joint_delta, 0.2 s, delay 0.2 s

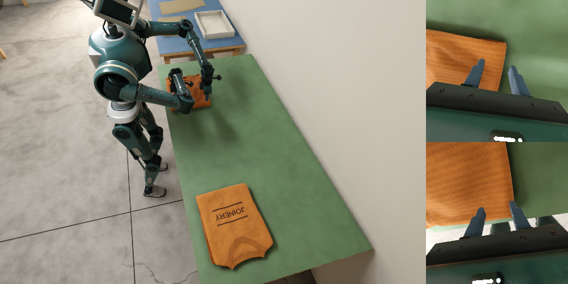R joints 65 0 -102 99 -117 77 -85, 274 107 884, -1 11 -99, 15 -98 -11, 48. L joints 81 26 -110 90 80 -72 75, 452 122 885, -2 9 -100, 13 -99 -10, 48. Torso joints 494. Base. Camera 388 -1053 1943, 6 60 -80, 100 -6 3

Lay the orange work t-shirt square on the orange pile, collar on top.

R487550481544472457479504 L485462489487484483558504 B500500500
